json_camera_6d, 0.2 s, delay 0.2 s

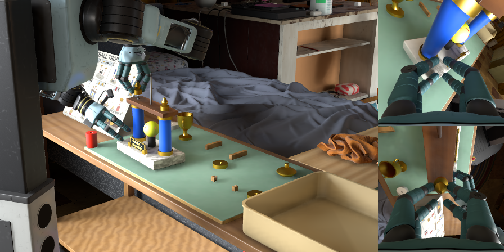R -174 -123 1776, 1 95 31, -81 19 -56, 21, tips 19 -19 131, 19 18 131, -19 12 130, -19 -14 130. L -213 21 1789, 80 58 -18, -8 -19 -98, 5, tips 19 11 131, 19 -10 131, -19 -11 131, -19 11 131. Base. Camera 654, 0 -95 -31
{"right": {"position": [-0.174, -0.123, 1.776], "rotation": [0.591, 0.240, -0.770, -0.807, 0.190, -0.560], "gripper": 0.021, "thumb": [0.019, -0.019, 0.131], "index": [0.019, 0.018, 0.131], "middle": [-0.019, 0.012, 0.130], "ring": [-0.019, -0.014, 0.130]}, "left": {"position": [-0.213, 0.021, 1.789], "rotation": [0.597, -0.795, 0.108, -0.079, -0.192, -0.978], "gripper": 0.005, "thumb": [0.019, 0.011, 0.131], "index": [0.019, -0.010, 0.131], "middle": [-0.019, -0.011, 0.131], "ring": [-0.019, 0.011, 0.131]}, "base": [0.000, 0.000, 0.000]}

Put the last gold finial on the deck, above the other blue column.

{"right": {"position": [-0.174, -0.109, 1.783], "rotation": [0.590, 0.212, -0.779, -0.806, 0.203, -0.556], "gripper": 0.006, "thumb": [0.019, -0.015, 0.130], "index": [0.019, 0.012, 0.129], "middle": [-0.019, 0.013, 0.130], "ring": [-0.019, -0.015, 0.130]}, "left": {"position": [-0.214, 0.026, 1.791], "rotation": [0.599, -0.794, 0.110, -0.076, -0.193, -0.978], "gripper": 0.005, "thumb": [0.019, 0.011, 0.131], "index": [0.019, -0.011, 0.131], "middle": [-0.019, -0.031, 0.134], "ring": [-0.019, 0.011, 0.131]}, "base": [0.000, 0.000, 0.000]}
